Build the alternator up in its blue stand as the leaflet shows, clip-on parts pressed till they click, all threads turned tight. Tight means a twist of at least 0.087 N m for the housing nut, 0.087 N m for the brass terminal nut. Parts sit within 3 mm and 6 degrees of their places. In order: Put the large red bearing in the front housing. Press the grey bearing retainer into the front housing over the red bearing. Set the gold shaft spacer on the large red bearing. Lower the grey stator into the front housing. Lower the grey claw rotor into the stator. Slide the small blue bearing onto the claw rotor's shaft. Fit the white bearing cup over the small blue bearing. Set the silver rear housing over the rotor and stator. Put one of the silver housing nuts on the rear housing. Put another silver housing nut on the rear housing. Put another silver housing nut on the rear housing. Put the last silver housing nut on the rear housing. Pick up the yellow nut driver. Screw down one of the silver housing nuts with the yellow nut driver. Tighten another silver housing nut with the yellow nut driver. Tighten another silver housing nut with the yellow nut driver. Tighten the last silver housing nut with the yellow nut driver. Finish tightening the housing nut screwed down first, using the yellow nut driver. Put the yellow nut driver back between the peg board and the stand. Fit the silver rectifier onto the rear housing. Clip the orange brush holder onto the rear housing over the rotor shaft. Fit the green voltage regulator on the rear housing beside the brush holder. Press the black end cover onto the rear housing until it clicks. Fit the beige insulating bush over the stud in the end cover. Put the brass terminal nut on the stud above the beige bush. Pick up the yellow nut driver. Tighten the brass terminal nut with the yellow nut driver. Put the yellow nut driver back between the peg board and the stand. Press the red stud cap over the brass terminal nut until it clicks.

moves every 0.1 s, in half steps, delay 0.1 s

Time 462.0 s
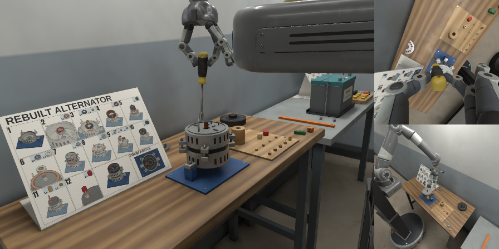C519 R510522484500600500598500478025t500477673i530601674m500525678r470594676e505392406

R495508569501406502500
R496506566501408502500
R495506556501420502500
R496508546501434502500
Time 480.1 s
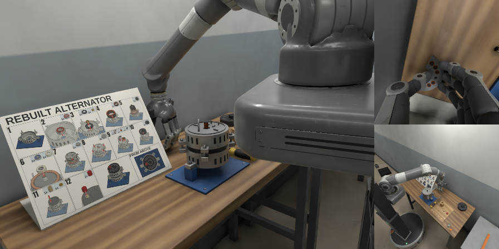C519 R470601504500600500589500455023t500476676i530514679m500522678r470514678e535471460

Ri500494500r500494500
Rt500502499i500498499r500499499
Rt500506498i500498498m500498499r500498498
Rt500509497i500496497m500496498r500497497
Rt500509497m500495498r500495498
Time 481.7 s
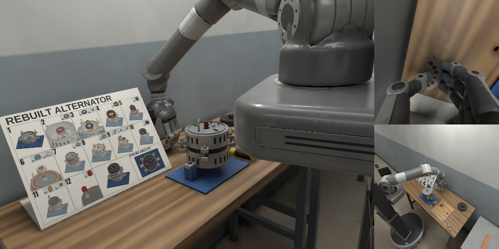C519 R470600504500600500589500455021t500478675i530519678m500523677r470520678e535471460

Rt500494501
hold
Rt500499500
Rt500502499
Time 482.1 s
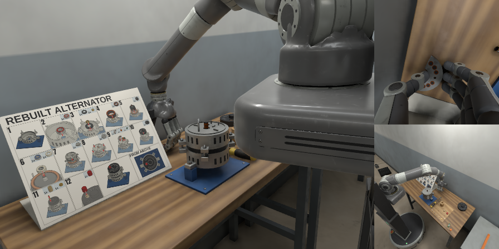C519 R470601504500600500589500455031t500470676i530525678m500525678r470525678e535471460

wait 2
R500496500
R500492500t500501500
R500482500
R500470500
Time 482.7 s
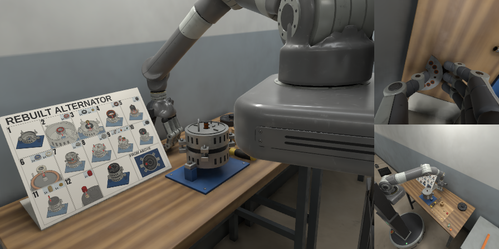C519 R470599504500600500589500455029t500472676i530525678m500525678r470525678e535471460

R500468500
R500476500
R500486500
R500494500
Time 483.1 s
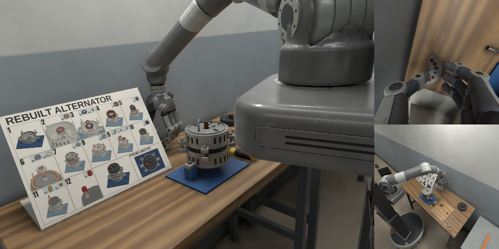C519 R470593504500600500589500455029t500473676i530525678m500525678r470525678e536466459

hold
hold
R500498500
R500494500
hold
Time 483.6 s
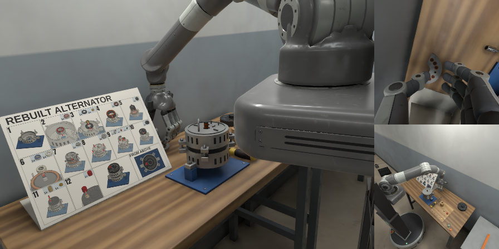C519 R470593504500600500589500455029t500473676i530525678m500525678r470525678e536466459

R500498500
hold
R500502500
R500504500
R500504500
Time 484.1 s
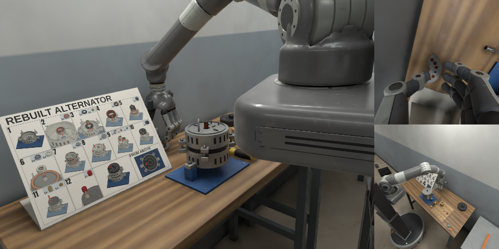C519 R470593504500600500589500455029t500473676i530525678m500525678r470525678e537466459

R500504500
hold
hold
R500498500
hold
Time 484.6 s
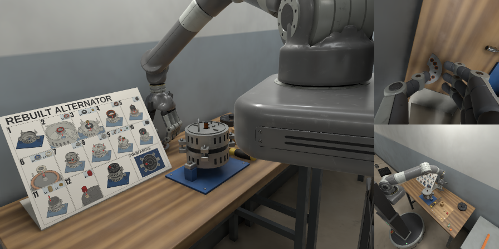C519 R470593504500600500589500455029t500473676i530525678m500525678r470525678e536466459

hold
R500506500
R498512501
R498520501
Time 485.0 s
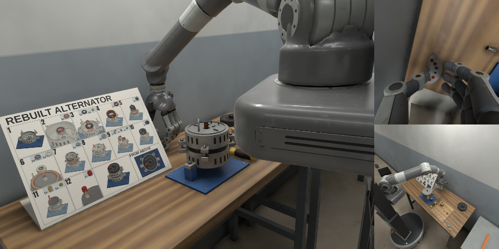C519 R470594504500600500589500455029t500473676i530525678m500525678r470525678e536467459

R498524501500498500500
R497524499
R497520499
R500512500
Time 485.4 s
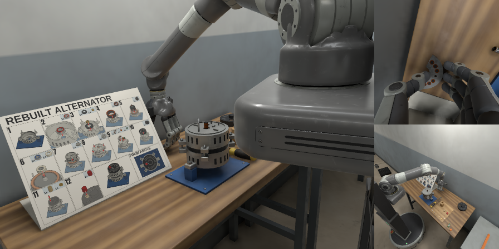C519 R470599504500600500590499456029t500473676i530525678m500525678r470525678e535471460

R500506500
R500504500
hold
hold
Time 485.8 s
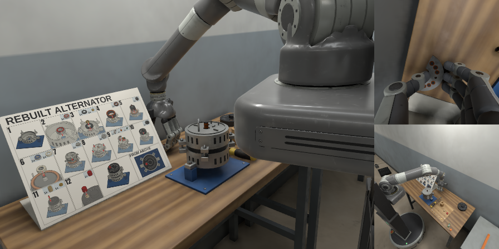C519 R470601504500600500590500456029t500473676i530525678m500525678r470525678e535472460

hold
Rt500504500i500496500m500496500r500495500
hold
Rt500504500i500496500m500496500r500495500
Rt500504500i500496500m500501500r500495500
Rt500504500i500496500r500495500
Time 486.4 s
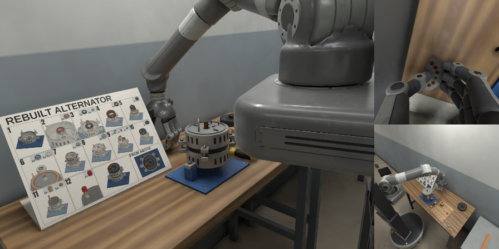C519 R470601504500600500590500456023t500476676i530521678m500522678r470520678e535472460

Rt500504500i500496500r500495500
Rt500504500i500496500r500495500
Rt500504500i500496500r500495500
Rt500505500i500496500r500498500
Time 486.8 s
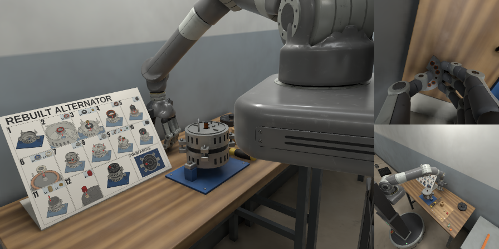C519 R469600504500600500590500456021t500480676i530516678m500523678r470515678e535472460

Ri500495500r500500499
Rt500505500i500500501r500500499
Rt500501500i500499500r500498499
R500502500500500500500t500504499i500497499m500498500r500495499
Rt500507497i500495498m500496499r500493498
Rt500509496i500494497r500492498
Rm500497499
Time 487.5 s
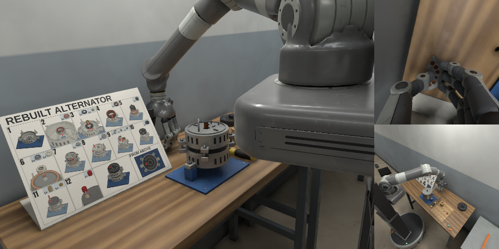C519 R469600504500600500590500456015t500483676i530515679m500521677r470515679e535472460

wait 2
R501500497
R501494497
R500480500
R498464501
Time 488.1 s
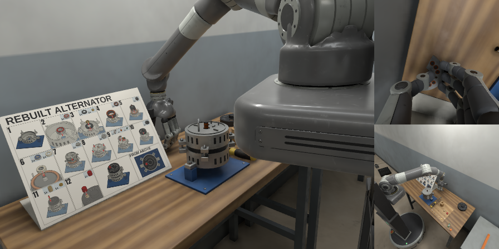C519 R470600504500600500590500456015t500483676i530515678m500521677r470515679e535471460

R500448500
R500436500e521468493
R501428502e530470495
R502426499e523468493
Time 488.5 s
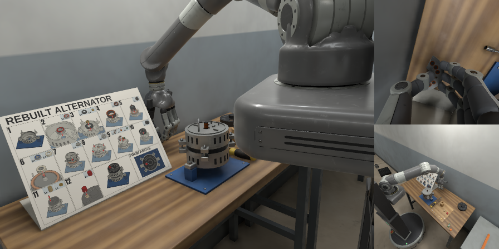C519 R469589504500600500590500456015t500483676i530515678m500521677r470515679e538465459

R500422500
R497424499e520468489
R500424500e525476494
R503424501e520476491
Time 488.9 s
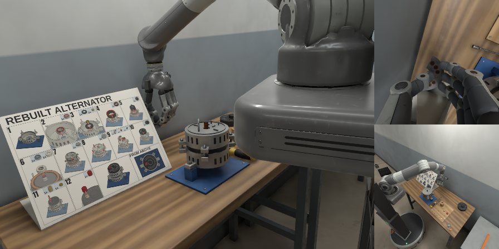C519 R469572504500600500590500456015t500483676i530515678m500521677r470515679e543457457

R500424500e523480493
R497424499e521482493
R502428499500496500500
R503434497500488500500
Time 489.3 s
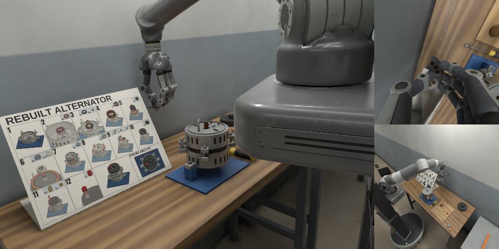C519 R469555504500600500590500456015t500483676i530515678m500521677r470515679e548451455

R506450487497472499500
R511464482497458499500
R515482476500442500500
R520494470500430500500
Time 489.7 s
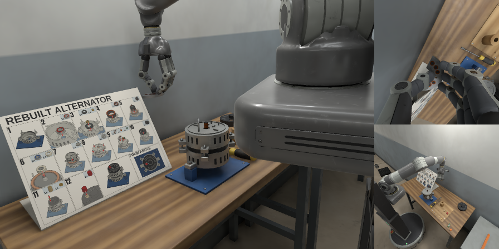C519 R471543502500600500597500475015t500483676i530515678m500521677r470515679e552447452

R520500466500422500500e547518508
R522502465498420501500e550524511
R522504465498420501500e547524510
R522504465500418500500e545526509
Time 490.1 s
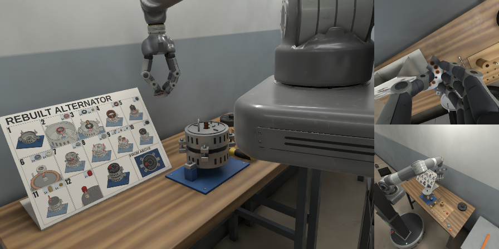C519 R476543495500600500594500533015t500483676i530515678m500521677r470515679e562449453

R522504463500418500500e543530509
R522502465499418498500e541534510
R522502465497420499500
R519504469498426501500
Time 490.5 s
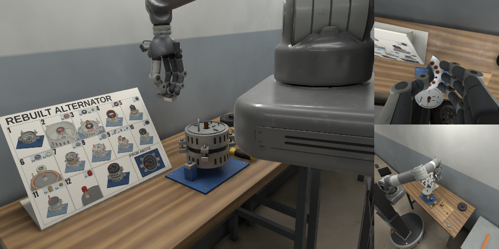C519 R481544486500600501549499587015t500483676i530515678m500521677r470515679e575457456

R512502479500454500500
hold
hold
hold
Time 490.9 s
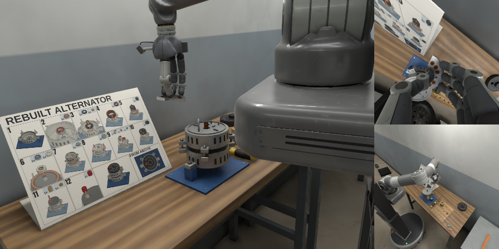C519 R484544482500600501522499598015t500483676i530515678m500521677r470515679e578460456

R510500486497464499500e516524505
R520502470497428499500e530542507
R522504465500420500500e537546505
R522504463500420500500e533546504
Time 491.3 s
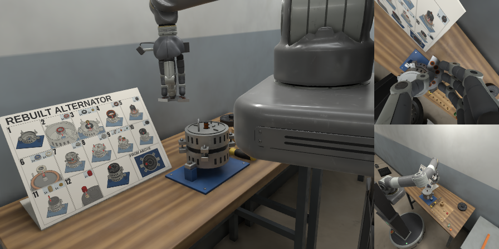C519 R486545479500600500495500600015t500483676i530515678m500521677r470515679e581465457

R522504463500418500500e528546503
R522504465500418500500e530552503
R522502465499418498500e524552503
R522502465499418498500e521550501
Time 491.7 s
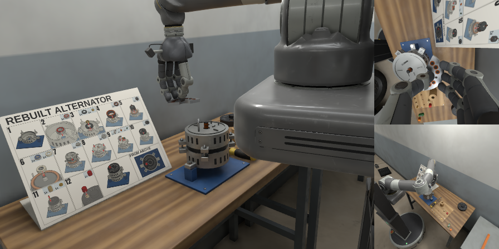C519 R491546470499600500431499572015t500483676i530515678m500521677r470515679e590479458

R520504466499418498500e519548500
R520504466499420498500e515548499
R522504465497420499500e514548498
R522504465499420498500e511546496
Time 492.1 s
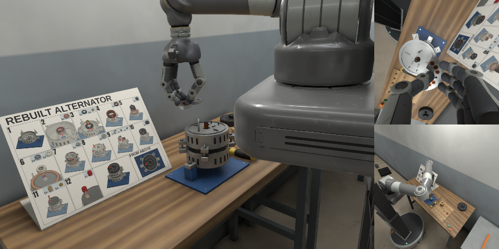C519 R496546464500600501403499524015t500483676i530515678m500521677r470515679e594488458

R520502466499420498500
R520502464499418498500e509548495
R520502466499418498500e509550495
R522506465499420498500e508550493
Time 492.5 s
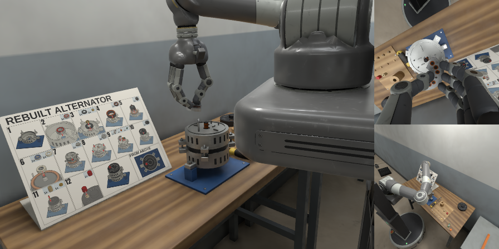C519 R501547456500600500408500461015t500483676i530515678m500521677r470515679e597499456

R519508469499430498500
R515508474499440498500e498552494
R510510480499456498500e490560495
R506510487499472498500e488552495
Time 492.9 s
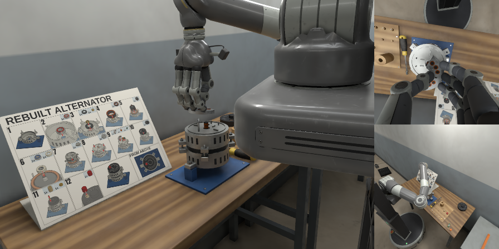C519 R505548449500600500443500418015t500483676i530515678m500521677r470515679e599512454

R502508493499486498500
R501504496
hold
R500500500500500500500
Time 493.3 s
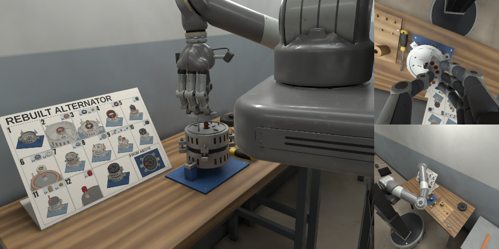C519 R506550447500600500454500411015t500483676i530515678m500521677r470515679e597519453

hold
hold
hold
R500500500
R501504502
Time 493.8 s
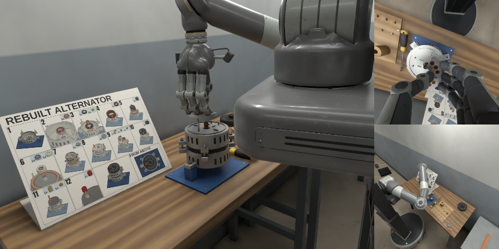C519 R506551447500600500454500411015t500483676i530515678m500521677r470515679e597519453

R503508501
R503510501
R500510500
R500508500
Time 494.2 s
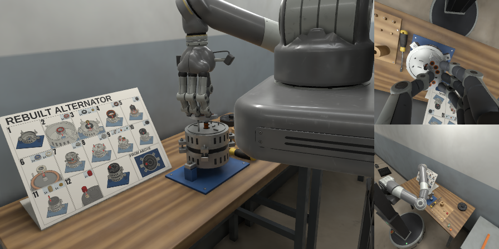C519 R506552448500600500454500411015t500483676i530515678m500521677r470515679e597521453

R500506500
R500504500
hold
hold
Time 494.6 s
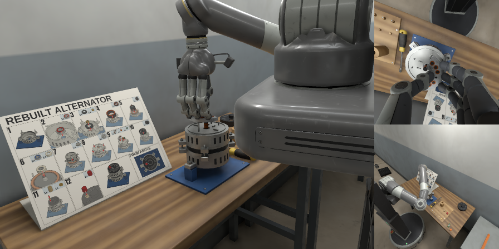C519 R506554448500600500454500411015t500483676i530515678m500521677r470515679e597523452

hold
R500504500
R500510500
R499518498
R499524498
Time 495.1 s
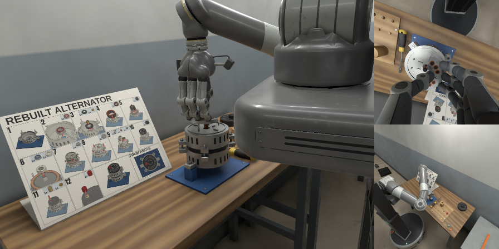C519 R506556448500600500454500411015t500483676i530515678m500521677r470515679e597524452

R500526500
R502524499
R500518500
R500510500
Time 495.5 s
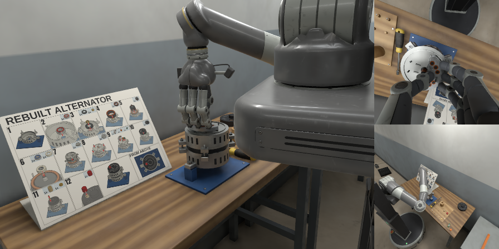C519 R506561448500600500454500411015t500483676i530515678m500521677r470515679e598530450

R500504500
hold
hold
hold
R500502500
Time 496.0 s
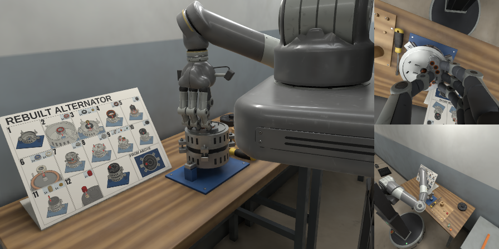C519 R506562448500600500454500411015t500483676i530515678m500521677r470515679e597531449

R500506500e497512499
R500506500
hold
hold
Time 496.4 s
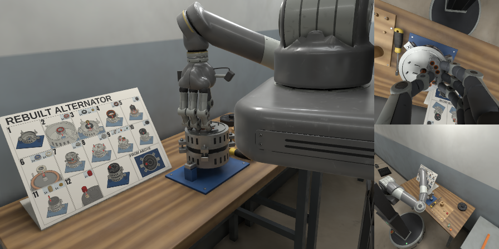C519 R506563448500600500454500411015t500483676i530515678m500521677r470515679e597533449

R500500500
Rt500506497i500497498r500495497
Rt500500499i500501499m500499500r500501498
Rt500495500i500505500m500499501r500505499
Rt500494500i500505500r500505499
R501498502t500493501r500505500
R501496502t500493501
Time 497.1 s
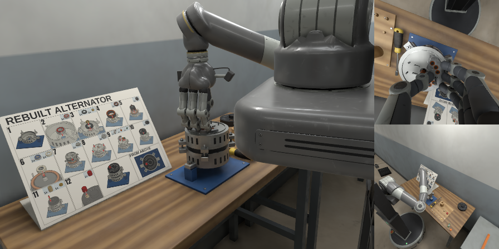C519 R506563447500600500454500411016t500482675i530518678m500521678r470518678e597533449

R501492502r500501500
R500482500t500494501
R500472500
R501460502t500497501
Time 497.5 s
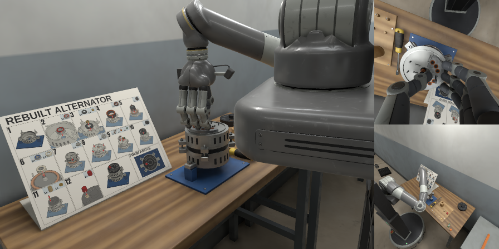C519 R506561448500600500454500411020t500477675i530520678m500520678r470521678e597530450

R500450500t500501500
R499444498t500503500e497446518
R500442500e499448515
R500444500e502446512
